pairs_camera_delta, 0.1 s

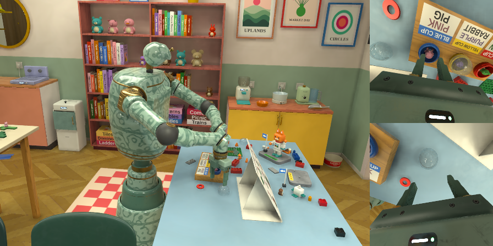R 163 273 1422, -3 94 33, 61 28 -74, 77. L 171 223 1602, -2 94 33, 9 -33 94, 31. Base. Camera 1590, 2 -94 -33

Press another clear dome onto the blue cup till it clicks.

R: position x=+23 y=+8 z=+25 rotation rx=+0.0 ry=+0.0 rz=-0.1 | L: position x=+19 y=-33 z=+26 rotation rx=+0.1 ry=-4.5 rz=-1.5 | base forward=+0 left=+0 turn_left=+0.0
